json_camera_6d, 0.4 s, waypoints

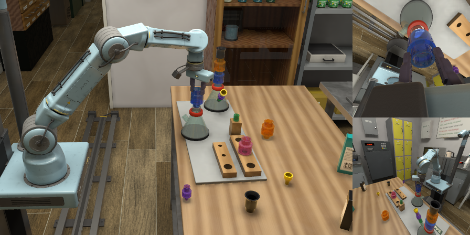R 69 -114 1511, -2 86 50, 79 33 -52, 37. Base. Camera 869, 2 -87 -50
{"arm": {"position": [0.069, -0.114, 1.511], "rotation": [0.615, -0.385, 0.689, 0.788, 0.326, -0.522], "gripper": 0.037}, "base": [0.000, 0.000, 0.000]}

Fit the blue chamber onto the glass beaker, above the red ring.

{"arm": {"position": [0.069, -0.098, 1.520], "rotation": [0.615, -0.385, 0.688, 0.788, 0.323, -0.524], "gripper": 0.027}, "base": [0.000, 0.001, 0.000]}
